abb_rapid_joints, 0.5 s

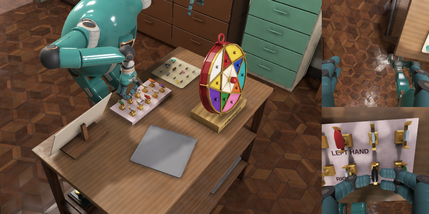R joints 110 105 -79 137 -80 80 -25, 367 -309 63, 1 0 -100, -16 -99 0, 14, tips 0 -17 129, 12 15 131, -12 15 131. L joints 114 115 -60 122 -62 103 -51, 362 379 211, 1 0 -100, 0 -100 0, 126, tips 0 75 145, 12 -74 147, -12 -74 147. Torso joints 364. Base. Camera 1063 -1255 1090, -35 64 -68, 87 50 2
T_ROB_R: MoveAbsJ [109.5,105.1,-79.0,136.6,-79.8,79.7,-24.5], vmax, fine, tool0;
T_ROB_R: g_MoveTo 14.5;
T_ROB_R: Set_thumb [0.0,-16.8,129.4];
T_ROB_R: Set_index [11.5,14.7,130.5];
T_ROB_R: Set_middle [-11.5,15.0,130.6];
T_ROB_L: MoveAbsJ [114.1,114.6,-59.9,121.7,-62.2,102.7,-50.6], vmax, fine, tool0;
T_ROB_L: g_MoveTo 126.1;
T_ROB_L: Set_thumb [0.0,75.1,145.4];
T_ROB_L: Set_index [11.5,-74.1,146.5];
T_ROB_L: Set_middle [-11.5,-74.1,146.5];
Set_torso [364.1];
Set_base [0.0,0.0,0.0];

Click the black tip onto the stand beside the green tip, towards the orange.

T_ROB_R: MoveAbsJ [109.7,105.0,-78.8,136.2,-79.4,80.0,-24.8], vmax, fine, tool0;
T_ROB_R: g_MoveTo 3.2;
T_ROB_R: Set_thumb [0.0,-10.3,129.3];
T_ROB_R: Set_index [11.5,8.9,130.6];
T_ROB_R: Set_middle [-11.5,9.2,130.7];
